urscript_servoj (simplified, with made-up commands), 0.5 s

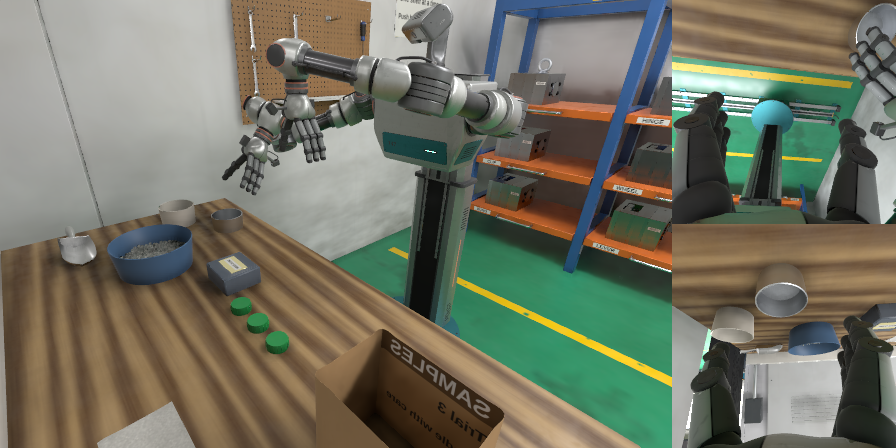R joints 52 47 -37 110 -136 89 130, 639 -280 144, 64 -1 -77, 1 100 0, 126, tips 0 -75 145, 23 74 147, 0 75 147, -23 74 147. L joints 103 0 -85 60 -81 101 -28, 553 -75 262, 0 0 -100, 0 -100 0, 126, tips 0 76 145, 23 -74 147, 0 -74 147, -23 -74 147. Torso joints 688. Base. Camera 1134 692 481, -62 -66 -42, -73 68 1
right: servoj([0.9063, 0.8239, -0.6471, 1.9192, -2.3739, 1.5499, 2.2631])
right: rq_move(0)
right: set_thumb([0.000, -0.075, 0.145])
right: set_index([0.023, 0.074, 0.147])
right: set_middle([0.000, 0.075, 0.147])
right: set_ring([-0.023, 0.074, 0.147])
left: servoj([1.7910, -0.0073, -1.4792, 1.0554, -1.4200, 1.7559, -0.4839])
left: rq_move(0)
left: set_thumb([0.000, 0.076, 0.145])
left: set_index([0.023, -0.074, 0.147])
left: set_middle([0.000, -0.074, 0.147])
left: set_ring([-0.023, -0.074, 0.147])
set_torso([0.688])
set_base([0.000, 0.000, 0.0000])

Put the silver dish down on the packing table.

right: servoj([0.9215, 0.8279, -0.6376, 1.9381, -2.3572, 1.5807, 2.2694])
right: set_thumb([0.000, -0.076, 0.145])
right: set_middle([0.000, 0.074, 0.147])
